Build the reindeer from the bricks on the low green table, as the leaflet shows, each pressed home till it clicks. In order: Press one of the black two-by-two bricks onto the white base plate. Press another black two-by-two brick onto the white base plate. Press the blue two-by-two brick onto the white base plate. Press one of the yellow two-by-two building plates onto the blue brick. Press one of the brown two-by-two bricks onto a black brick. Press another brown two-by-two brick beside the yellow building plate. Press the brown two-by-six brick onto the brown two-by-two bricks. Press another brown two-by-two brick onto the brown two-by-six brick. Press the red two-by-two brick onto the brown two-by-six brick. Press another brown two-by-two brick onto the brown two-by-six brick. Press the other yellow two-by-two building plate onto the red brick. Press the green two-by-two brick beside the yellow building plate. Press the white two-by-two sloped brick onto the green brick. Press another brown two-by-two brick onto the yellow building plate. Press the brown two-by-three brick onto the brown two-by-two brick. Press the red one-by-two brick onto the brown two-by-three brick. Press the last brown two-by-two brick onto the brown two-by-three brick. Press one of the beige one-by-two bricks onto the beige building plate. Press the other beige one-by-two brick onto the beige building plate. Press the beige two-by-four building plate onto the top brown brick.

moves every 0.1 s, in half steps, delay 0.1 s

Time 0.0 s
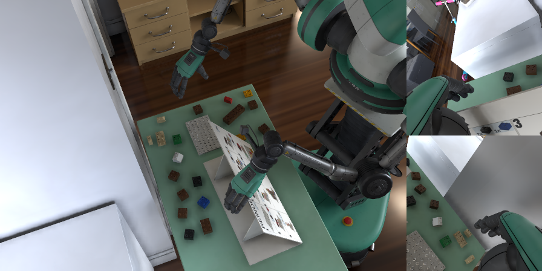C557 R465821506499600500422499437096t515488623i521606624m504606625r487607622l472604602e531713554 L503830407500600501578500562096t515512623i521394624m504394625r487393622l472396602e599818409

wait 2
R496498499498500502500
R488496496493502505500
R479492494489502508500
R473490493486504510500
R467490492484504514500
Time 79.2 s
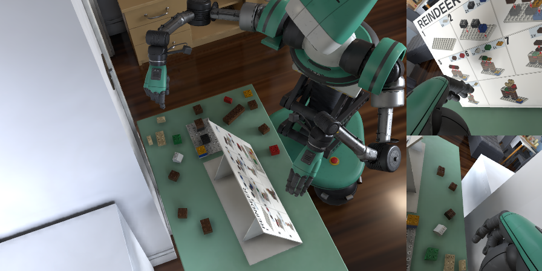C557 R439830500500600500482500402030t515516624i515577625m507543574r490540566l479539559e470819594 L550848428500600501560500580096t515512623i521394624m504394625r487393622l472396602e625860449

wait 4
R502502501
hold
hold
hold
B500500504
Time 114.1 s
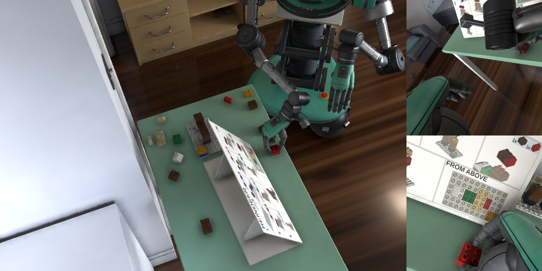C557 R536880474507597475403500476014t515526624i515565625m507544568r490540561l479539555e519836569 L589848508500600501528499596096t515512623i521394624m504394625r487393622l472396602e652860554

R491462508i508461480m500500497r500501497l500501498
R472454526500498500500
R451458547500496500500m500500497l500501498
R431464564500496500500r499501498l500501499
R422470572500496500500e393512547
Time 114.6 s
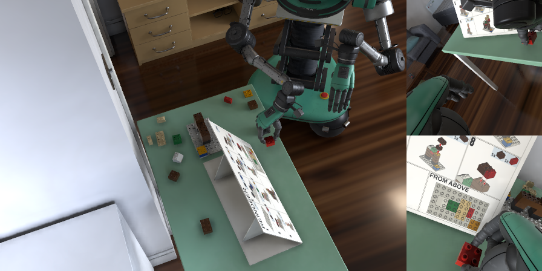C557 R529872481507597475403500474014t515526624i515565625m507544564r490541557l479541552e509836572 L590849508499600501528499596096t515512623i521394624m504394625r487393622l472396602e652860554

R417472572500496500500m500501499r500501499l500501499e397506555
R413474567501496502500e406502560
R407472554503496500500e419496559
R400472541502496499500e428490557
R395472522502494499500e441484551
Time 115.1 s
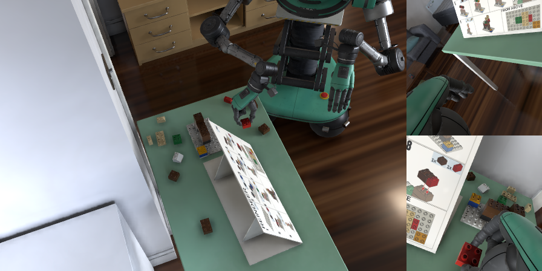C557 R507864497508597475404500471015t515526624i515565625m507545563r490542556l478542551e485838585 L589848508499600501528500596096t515512623i521394624m504394625r487393622l472396602e652860554

R392474506e453482543
R390474492501496502500
R395476485500496500500
R403482483498496501500
R416490485498496501500
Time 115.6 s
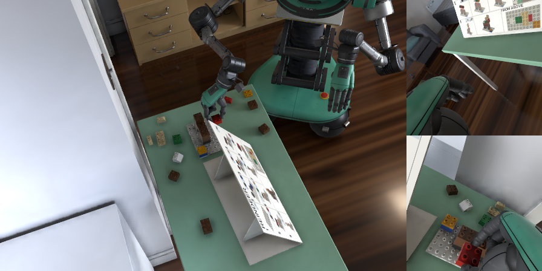C557 R480858496509597476406501466015t515526624i515565625m507545563r490542556l478542551e474834595 L589849508500600501528499596096t515512623i521394624m504394625r487393622l472396602e652860554

R441506490
R466518495
R489518499
hold
hold
